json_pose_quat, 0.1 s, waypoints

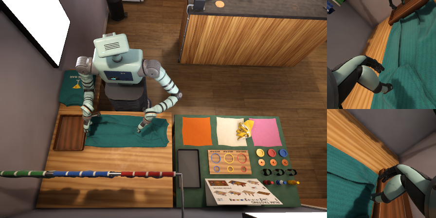R 398 -240 123, 0 0 -100, 94 -33 0, 44, tips 12 11 104, 18 68 105, 3 68 106. L 385 162 120, 0 1 -100, -75 66 1, 42, tips 13 -13 104, 18 -66 105, 4 -69 105. Base. Camera 761 280 1495, -37 3 -93, -2 100 4
{"right": {"position": [0.398, -0.240, 0.123], "rotation": [0.000, 0.816, 0.578, 0.002], "gripper": 0.044, "thumb": [0.012, 0.011, 0.104], "index": [0.018, 0.068, 0.105], "middle": [0.003, 0.068, 0.106]}, "left": {"position": [0.385, 0.162, 0.120], "rotation": [0.002, -0.409, 0.912, 0.004], "gripper": 0.042, "thumb": [0.013, -0.013, 0.104], "index": [0.018, -0.066, 0.105], "middle": [0.004, -0.069, 0.105]}, "base": [0.000, 0.000, 0.000]}

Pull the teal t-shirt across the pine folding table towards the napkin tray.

{"right": {"position": [0.399, -0.239, 0.122], "gripper": 0.045, "index": [0.017, 0.068, 0.105]}, "left": {"position": [0.384, 0.163, 0.119], "rotation": [0.002, -0.409, 0.912, 0.003], "gripper": 0.045, "thumb": [0.013, -0.010, 0.104], "index": [0.017, -0.068, 0.105], "middle": [0.004, -0.068, 0.105]}, "base": [-0.001, 0.000, 0.000]}
